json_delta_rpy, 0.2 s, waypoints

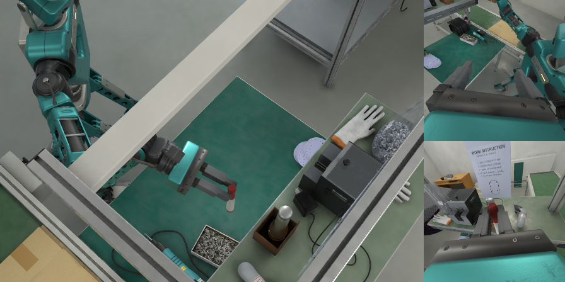R 500 -637 1311, 84 -47 -26, -49 -87 0, 19. L 370 75 1263, -21 -83 -52, -96 26 -3, 94. Camera 442 -992 2269, 3 44 -90, 100 -8 0

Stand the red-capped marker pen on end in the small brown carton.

{"right": {"position": {"x": 31.9, "y": -17.8, "z": 0.6}, "rotation": {"roll": 0.2, "pitch": -0.1, "yaw": -0.1}, "grip": 0.00}, "left": {"position": {"x": 0.4, "y": 0.0, "z": 0.0}}}
